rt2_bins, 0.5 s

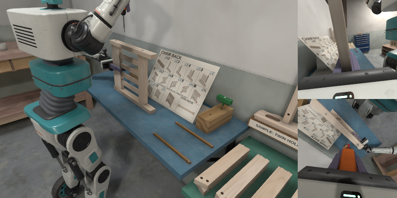R 413 -64 495, 22 6 -97, -35 94 -2, 42. L 396 -41 162, -24 -97 0, -97 24 0, 20. Base. Camera -364 -839 563, 69 54 -49, 62 -79 1

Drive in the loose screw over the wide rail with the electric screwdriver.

0 145 188 117 131 129 125 192 128 128 128 128 128 128 255 128 128 128
